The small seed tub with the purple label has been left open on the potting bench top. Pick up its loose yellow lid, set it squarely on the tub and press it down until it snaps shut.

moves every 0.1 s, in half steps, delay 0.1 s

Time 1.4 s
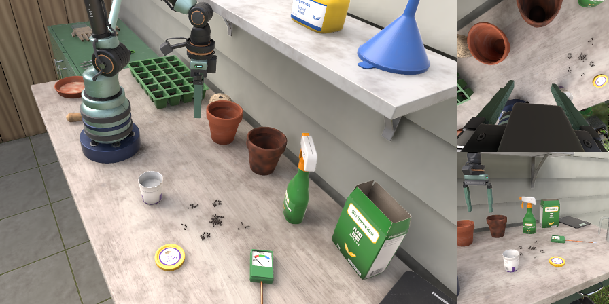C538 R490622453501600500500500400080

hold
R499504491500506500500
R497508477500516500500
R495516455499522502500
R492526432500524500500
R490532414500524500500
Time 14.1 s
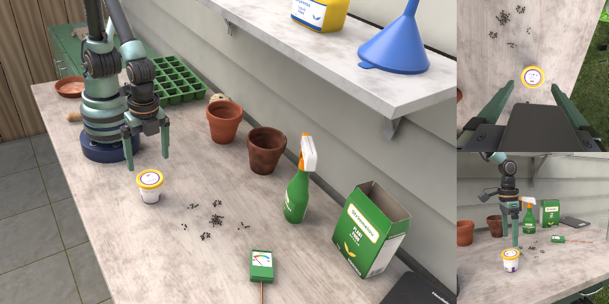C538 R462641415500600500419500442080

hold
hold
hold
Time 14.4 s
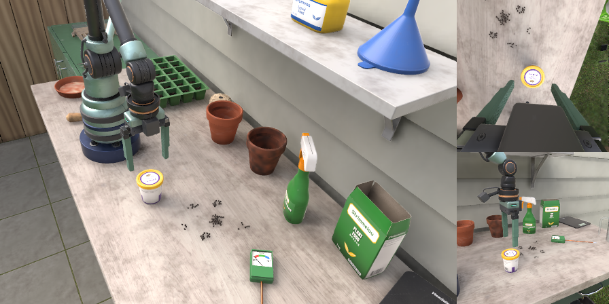C538 R462641415500600500419500442080

hold
hold
hold
hold
hold
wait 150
done
